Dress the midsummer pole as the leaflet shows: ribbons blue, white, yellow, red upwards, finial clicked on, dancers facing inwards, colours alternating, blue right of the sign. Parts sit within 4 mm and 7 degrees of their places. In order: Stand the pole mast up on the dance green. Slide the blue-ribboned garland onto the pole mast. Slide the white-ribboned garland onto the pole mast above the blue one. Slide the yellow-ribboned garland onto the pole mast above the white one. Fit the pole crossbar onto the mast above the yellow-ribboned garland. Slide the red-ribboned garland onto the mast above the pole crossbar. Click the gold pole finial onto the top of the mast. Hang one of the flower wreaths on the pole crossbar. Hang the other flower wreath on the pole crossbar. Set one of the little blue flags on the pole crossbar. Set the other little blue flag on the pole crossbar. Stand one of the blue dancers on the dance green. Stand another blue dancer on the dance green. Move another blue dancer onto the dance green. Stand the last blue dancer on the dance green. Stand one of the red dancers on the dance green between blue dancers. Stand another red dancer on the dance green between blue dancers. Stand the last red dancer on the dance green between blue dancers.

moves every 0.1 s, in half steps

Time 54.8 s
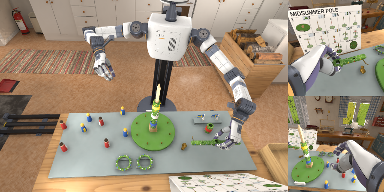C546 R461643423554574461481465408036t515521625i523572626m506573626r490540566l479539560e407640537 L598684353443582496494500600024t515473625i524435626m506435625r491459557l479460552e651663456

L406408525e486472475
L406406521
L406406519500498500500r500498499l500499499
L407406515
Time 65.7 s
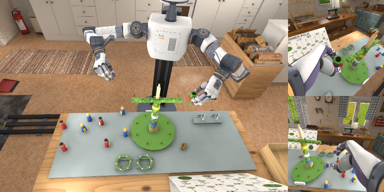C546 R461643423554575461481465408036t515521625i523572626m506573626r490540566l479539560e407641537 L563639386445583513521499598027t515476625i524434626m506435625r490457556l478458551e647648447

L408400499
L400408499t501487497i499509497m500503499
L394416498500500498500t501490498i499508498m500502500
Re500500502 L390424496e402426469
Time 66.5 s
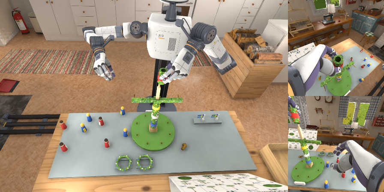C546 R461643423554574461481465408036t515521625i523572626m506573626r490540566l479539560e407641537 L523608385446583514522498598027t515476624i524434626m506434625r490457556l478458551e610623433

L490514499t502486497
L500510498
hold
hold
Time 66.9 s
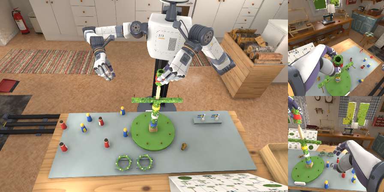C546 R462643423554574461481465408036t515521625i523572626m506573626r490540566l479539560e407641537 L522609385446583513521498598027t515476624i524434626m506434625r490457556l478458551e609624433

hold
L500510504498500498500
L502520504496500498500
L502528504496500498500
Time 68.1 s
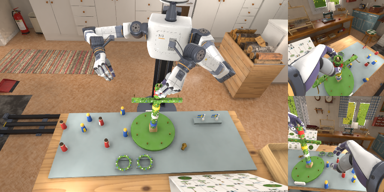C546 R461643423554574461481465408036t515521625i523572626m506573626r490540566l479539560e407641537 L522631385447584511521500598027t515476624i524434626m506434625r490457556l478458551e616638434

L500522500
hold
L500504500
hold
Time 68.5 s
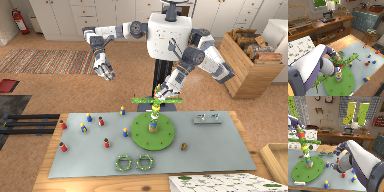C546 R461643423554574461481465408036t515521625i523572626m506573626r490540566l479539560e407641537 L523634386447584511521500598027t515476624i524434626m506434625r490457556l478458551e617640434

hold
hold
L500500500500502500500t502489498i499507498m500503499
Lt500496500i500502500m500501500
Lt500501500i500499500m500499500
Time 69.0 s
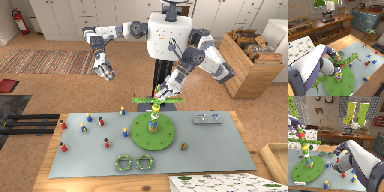C546 R461643423554574461481465408036t515521625i523572626m506573626r490540566l479539560e407641537 L523634386447584512522500597029t515477625i524434626m506434625r490457556l478458551e617640434

L502498498t500503500i500497500m500497500
L518486495t500505500i500495500m500495500
L539476491t500511499i499486499m500488500r500502504l501502502
L547480487496508498500t500506499i500489499m500490500r500501503l501503503
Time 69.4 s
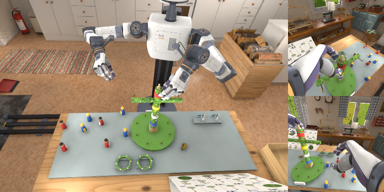C546 R461643423554574461481465408036t515521625i523572626m506573626r490540566l479539560e407641537 L528631384447584512523501597045t515485624i524424626m506426625r490458558l478459552e619639434

L547490483490522493500t500499500i500498499m500497500r500502507l500501504
L550506474481542489500m500502500r500501504l500501503
L553518466473558484500
L555534464467566482500t500498500r500500502l500500502
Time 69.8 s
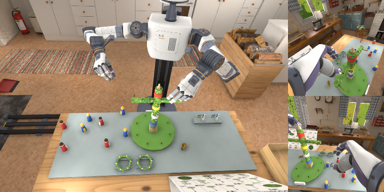C546 R461643423554574461481465408036t515521625i523572626m506573626r490540566l479539560e407641537 L539633379460591514554511584042t515482625i524425625m506425625r490459562l478461556e624639435

L555544464465570481500r500500502l500500502
L551568464463572481500r500500502
L547590463463574481500r500500502l501500502
L542612469463572483500
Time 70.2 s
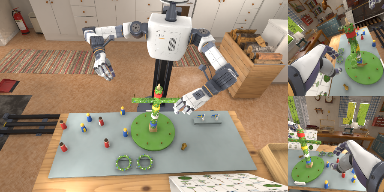C546 R461643423554574461481465408036t515521625i523572626m506573626r490540566l479539560e407641537 L550649371478597505590518541041t515481624i524425625m506425625r490459565l479461558e624643436

L540622473461572487500r500501501l501500502
L541628481461572487500r500501501
L545626487461572487500l500500501
L547628491461572487500e494526506
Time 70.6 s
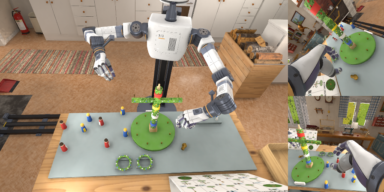C546 R461643423554574461481465408036t515521625i523572626m506573626r490540566l479539560e407641537 L559676366485598487598513486041t515481624i524425625m506425625r490460566l479461560e621651437

L545622493463568489500
L539604493469558490500
L527584494476542492500
L512564495486524495500
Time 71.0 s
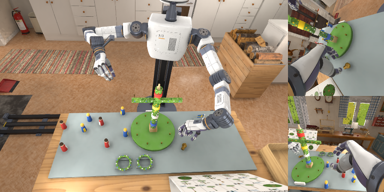C546 R461643423554574461481465408036t515521625i523572626m506573626r490540566l479539560e407641537 L567697364483595473586501449041t515481624i524425625m506425625r490460566l479461560e619655438

L502548496
L498524496
L498508498
hold
hold
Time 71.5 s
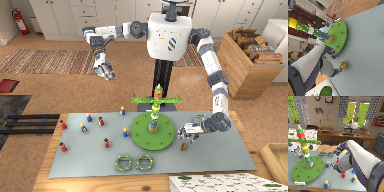C546 R461643423554574461481465408036t515521625i523572626m506573626r490540566l479539560e407641537 L566701364483595473585500448041t515481624i524425625m506425625r490460566l479461560e616656438

L500508498500502500500
L500518498
L500526498500504500500
L500530496
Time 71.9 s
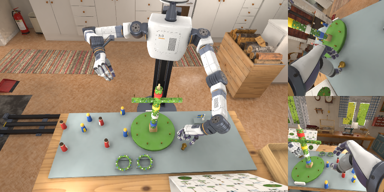C546 R461643423554574461481465408036t515521625i523572626m506573626r490540566l479539560e407641537 L566706363483595473584500446041t515481624i524425625m506425625r490460566l479461560e614657437

L498532494500502500500
L498534494500502500500
L496530494
L496520496t500495500i500505500m500505500
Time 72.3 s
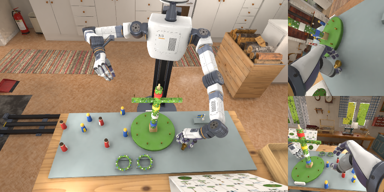C546 R461643423554574461481465408036t515521625i523572626m506573626r490540566l479539560e407641537 L566712362482595474584500445041t515481624i524426625m506426625r490460566l479461560e608656436

L498510498
Lt500495500
Lt500495500i500505500m500505500
Lt500496500
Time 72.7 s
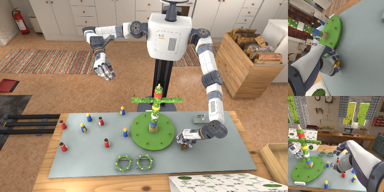C546 R461643423554574461481465408036t515521625i523572626m506573626r490540566l479539560e407641537 L566713362482595473584500445028t515475625i524432625m506432625r490460566l479461560e607655436

Lt500495500i500505500m500505500
Lt500495500i500505500m500505500
Lt500500499i500505500m501500500
Li500505500m500499500
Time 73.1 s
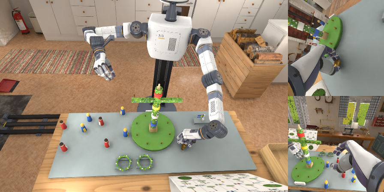C546 R461643423554574461481465408036t515521625i523572626m506573626r490540566l479539560e407641537 L566713362482595473584500445023t515474625i524437626m507434626r490460566l479461560e607655436

Lt500495499i499501500m500502499
Lt501488498i499502499m499506499r500499498l500500498
Li499502498m500506498r500500497l501500497
Lt501489497i499504498m500506498
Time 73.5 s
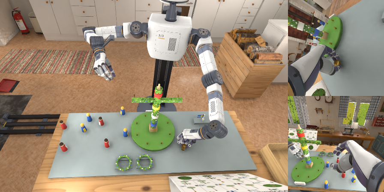C546 R461643423554574461481465408036t515521625i523572626m506573626r490540566l479539560e407641537 L566713362483595473584500445020t515471624i524438625m506434626r490460564l479461558e607655436

L500496500i499505498m500507497r500500497l501499497
L500476500i499504499r500500497
L498450500t500490497r500500497l500500498
L496432502504496502500r500500497l500500498
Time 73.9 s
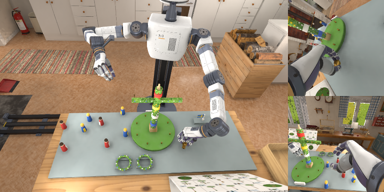C546 R461643423554574461481465408036t515521625i523572626m506573626r490540566l479539560e407641537 L566706362482595474584500445020t515471624i523438625m506435625r490460561l479460555e609655436

L490426505512490503500
L479420511522482506500r500499497l500499498
L467416514532474506500
L461412515537470509500e489460487
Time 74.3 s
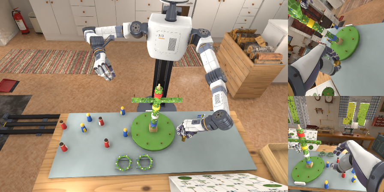C546 R461643423554574461481465408036t515521625i523572626m506573626r490540566l479539560e407641537 L560689365482598488591512460020t515471624i523438625m506435625r490459558l479459553e610650435

L461412515539468509500t499489498r499499498l500499498
L465412516539468509500
L465414516539468509500
L465414514537470509500t500489497r500498499
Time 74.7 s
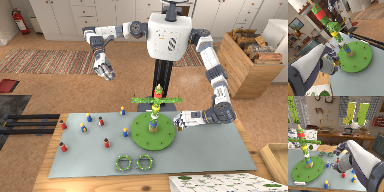C546 R461643423554574461481465408036t515521625i523572626m506573626r490540566l479539560e407641537 L553670369475596511596526488020t514471625i523439625m506435625r490458556l478458551e609643433

L465414514537470509500
L465412512537468509500
L467412512537468509500
L469412512537470509500
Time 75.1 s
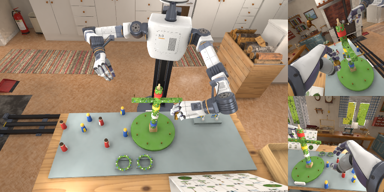C546 R461643423554574461481465408036t515521625i523572626m506573626r490540566l479539560e407641537 L545651372465589530593531517020t514471624i523439625m506435625r490457556l478458551e608639433

L469414512537470509500i500503500
L467414516539468509500
L465418518540468507500t500488496i500503499m500508497e514492501
L462420521540468507500t500487496i500504498e520494503
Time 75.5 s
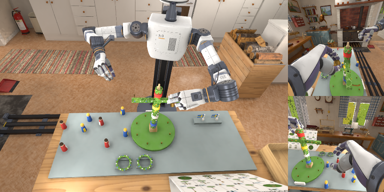C546 R461643423554574461481465408036t515521625i523572626m506573626r490540566l479539560e407641537 L537632376452576544584527546019t515471624i524439625m507434625r490457556l478458551e609637433

L460422525539468509500t500485496m499509497
L460424529541466509500t500487496i499503499
L458424531541466509500t501485496
L458432531539468509500i499504499m500510496
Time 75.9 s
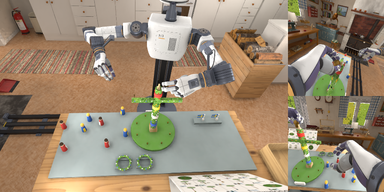C546 R461643423554574461481465408036t515521625i523572626m506573626r490540566l479539560e407641537 L528615383436558550569514571019t515470624i524439625m505434626r490457556l478458551e613637433

L462444527533472508500
L477476518524480506500
L489504509512490503500t500488496i499503499m500509496
L498514502t500486496i499504499m500510496
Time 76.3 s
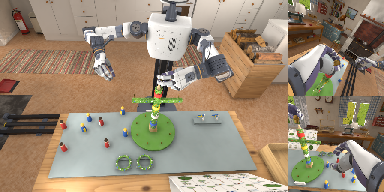C546 R461643423554574461481465408036t515521625i523572626m506573626r490540566l479539560e407641537 L523611386428549549559506580019t515470624i524439625m506434625r490457556l478458551e614638433

Lt500490497i500502499m500508497
Li500502500
hold
hold
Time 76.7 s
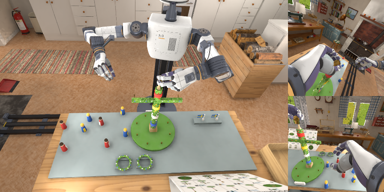C546 R461643423554574461481465408036t515521625i523572626m506573626r490540566l479539560e407641537 L523612386428549549559506580019t515471624i524439625m506435625r490457556l478458551e615639434

L500500500494500504500
L500500498490500505500
L500502498490500505500
L500502500492500505500
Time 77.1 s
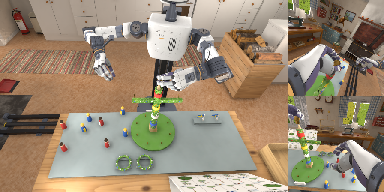C546 R461643423554574461481465408036t515521625i523572626m506573626r490540566l479539560e407641537 L523612386427550546559512580019t515471624i524439625m506435625r490457556l478458551e615641434

L500508500
L500510500
L500512500
L500512500
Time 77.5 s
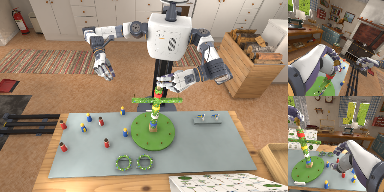C546 R461643423554574461481465408036t515521625i523572626m506573626r490540566l479539560e407641537 L523614386426550546559514580019t515471624i524439625m506435625r490457556l478458551e616643434

L500512500
L500512500
L500510500
hold
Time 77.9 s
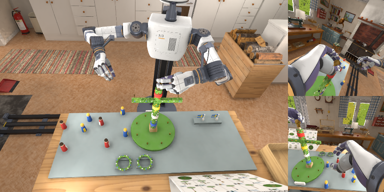C546 R461643423554574461481465408036t515521625i523572626m506573626r490540566l479539560e407641537 L523616386426549546559514580019t515471624i524439625m506434625r490457556l478458551e616645435

hold
Lt500487496
Lt501481494i499505498m500511496
Lt501480494i499506498
L500504500m499512495
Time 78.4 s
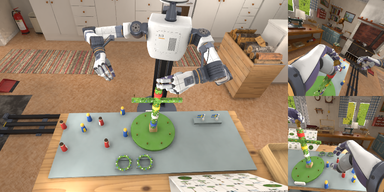C546 R461643423554574461481465408036t515521625i523572626m506573626r490540566l479539560e407641537 L523616386426550546559514580018t515470624i524439625m506434625r490457556l478458551e616645435

L500506500m499513495
L500508498t501479493i498507498
L498512498t501477491i498508497m500515494
L498514498t502474490i498510497m500516493
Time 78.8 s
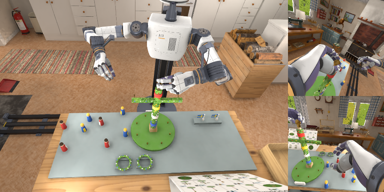C546 R461643423554574461481465408036t515521625i523572626m506573626r490540566l479539560e407641537 L523616386426549546559515580018t515469624i524439625m506434625r490457556l478458551e616645435

L498516498t502473489m499517493
L498518498500500498500
L498520498t500474490i498511496
L498524496
